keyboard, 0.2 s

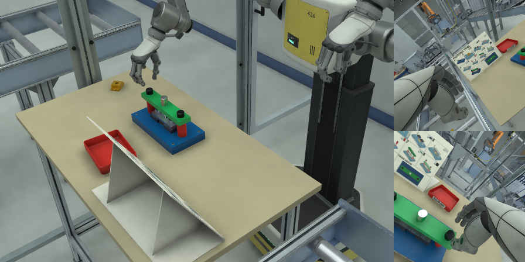R -219 815 1435, 0 100 0, -80 0 -60, 37, tips 14 24 134, 26 78 136, 6 77 135, -11 43 71. L 312 579 1010, 0 100 1, 85 0 52, 38, tips 14 -24 134, 26 -77 135, 6 -78 135, -11 -43 71. Base. Camera 986, -3 59 81, 100 5 0

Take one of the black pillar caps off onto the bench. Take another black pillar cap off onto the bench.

L> a6 f11 s10 i2 q2 j1
